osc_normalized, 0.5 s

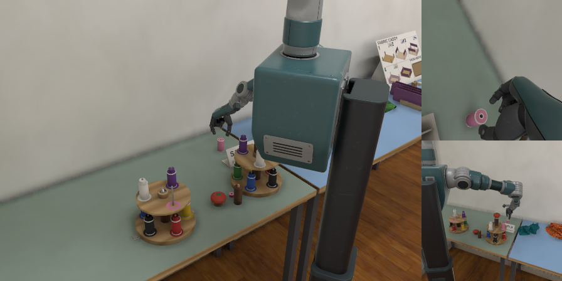R 462 -556 90, 0 0 -100, 99 13 0, 26, tips 15 18 125, 15 76 126, 7 43 74, -10 40 66, -22 39 60. Base. Camera -110 793 885, 36 -79 -50, -91 -41 -1

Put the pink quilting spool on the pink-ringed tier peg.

[-0.001, 0.003, -0.115, 0.000, 0.000, 0.000, 0.46, 0.000, 0.000, 0.000, 0.000, 0.000, 0.000, 0.000, 0.000, 0.000, 0.000, 0.000, 0.000, 0.000, 0.000, 0.000, 0.000, 0.000, 0.000]
